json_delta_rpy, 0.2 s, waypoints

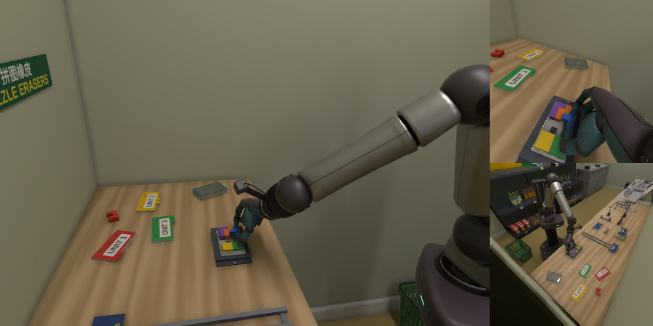R 604 112 25, 36 19 -91, 52 -85 3, 21, tips 16 22 107, 17 70 108, 6 45 62, -10 43 56, -22 42 51. Base. Camera 361 713 512, 32 -85 -41, -93 -37 4

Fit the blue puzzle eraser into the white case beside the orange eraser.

{"arm": {"position": {"x": 0.8, "y": 0.9, "z": -4.7}, "rotation": {"roll": 0.0, "pitch": -0.1, "yaw": 0.0}, "grip": 0.07, "thumb": {"thumb_x": 0.2, "thumb_y": 7.5, "thumb_z": -2.4}, "index": {"index_x": 1.2, "index_y": -8.1, "index_z": -2.6}, "middle": {"middle_x": 0.0, "middle_y": 0.0, "middle_z": -0.1}, "ring": {"ring_x": 0.2, "ring_y": -0.6, "ring_z": 0.1}, "little": {"little_x": 0.4, "little_y": 0.0, "little_z": -0.1}}, "base": {"forward": 0.1, "left": 0.1, "turn_left": 0.0}}
